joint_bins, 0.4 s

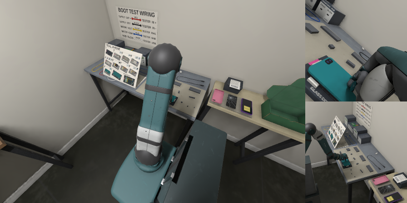R joints 77 23 138 -38 6, 193 -479 893, 14 -32 -94, 14 -93 33, 0, tips 21 44 80, 17 48 125, 6 44 74. Torso joints 592. Base. Head -59 50. Camera -20 106 1540, 33 -55 -77, -86 -51 0

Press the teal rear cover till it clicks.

128 131 127 125 128 0 128 128 128 128 128 128 128 128 128 128 128 128 128 128 128
